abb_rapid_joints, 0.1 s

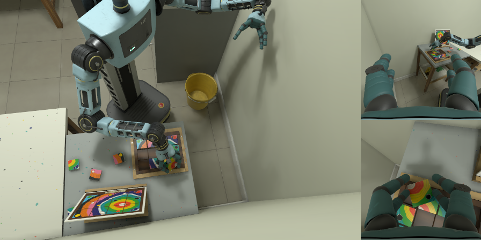R joints 16 36 -20 106 16 -80 145, 557 -317 852, 55 -19 -81, -47 -88 -11, 42, tips 19 -29 131, 19 29 131, -19 32 132, -19 -32 132. L joints 33 49 5 81 -62 91 -144, 522 314 1130, 30 -93 -23, -94 -32 9, 112, tips 19 66 131, 19 -66 131, -19 -66 131, -19 66 131. Torso joints 693. Base. Camera 652 -490 1939, -17 33 -93, 80 59 6
T_ROB_R: MoveAbsJ [15.8,36.4,-19.9,105.7,16.0,-79.7,145.2], vmax, fine, tool0;
T_ROB_R: g_MoveTo 41.8;
T_ROB_R: Set_thumb [18.6,-28.7,131.0];
T_ROB_R: Set_index [18.6,29.3,131.1];
T_ROB_R: Set_middle [-18.6,32.0,131.6];
T_ROB_R: Set_ring [-18.6,-32.2,131.5];
T_ROB_L: MoveAbsJ [32.7,49.0,5.1,81.3,-62.2,91.5,-143.8], vmax, fine, tool0;
T_ROB_L: g_MoveTo 111.7;
T_ROB_L: Set_thumb [18.6,66.1,131.0];
T_ROB_L: Set_index [18.6,-66.2,131.0];
T_ROB_L: Set_middle [-18.6,-66.2,131.0];
T_ROB_L: Set_ring [-18.6,66.2,131.0];
Set_torso [693.4];
Set_base [0.0,0.0,0.0];

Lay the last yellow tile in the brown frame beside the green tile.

T_ROB_R: MoveAbsJ [11.4,26.6,-19.1,112.1,-0.5,-94.0,162.4], vmax, fine, tool0;
T_ROB_R: g_MoveTo 41.9;
T_ROB_R: Set_thumb [18.6,-28.9,131.0];
T_ROB_R: Set_index [18.6,29.5,130.7];
T_ROB_R: Set_middle [-18.6,17.5,128.6];
T_ROB_R: Set_ring [-18.6,-17.7,128.6];
